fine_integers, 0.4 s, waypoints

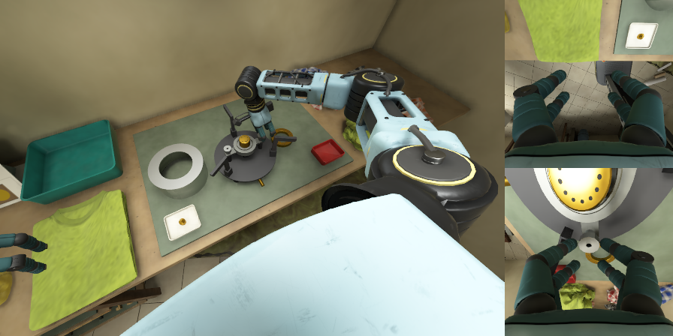R 479 -344 131, -11 -23 -97, 98 -20 -7, 31, tips 19 -23 130, 19 23 131, -19 21 130, -19 -22 130. L 346 294 313, 0 -3 -100, -11 -99 2, 62, tips 19 39 131, 19 -39 131, -19 -39 131, -19 39 131. Base. Head -34 59. Camera 110 -37 665, 43 -29 -86, -56 -83 0
47944,-34440,13106,23217,19178,-3641,3059,1869,-2345,13041,1857,2334,13066,-1857,2134,13036,-1857,-2171,13034,34643,29400,31326,31117,-1748,26,6170,1857,3898,13122,1857,-3892,13114,-1857,-3862,13121,-1857,3860,13126,0,0,0,-5913,10297

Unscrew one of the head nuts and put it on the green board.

46641,-33274,13189,30548,4088,-4836,3094,1869,-2346,13141,1857,2293,13055,-1857,2380,13116,-1857,-2310,13061,34621,29383,31338,31112,-1747,28,6209,1857,3918,13123,1857,-3843,13116,-1857,-3837,13121,-1857,3894,13127,-4,-11,3,-5910,10292
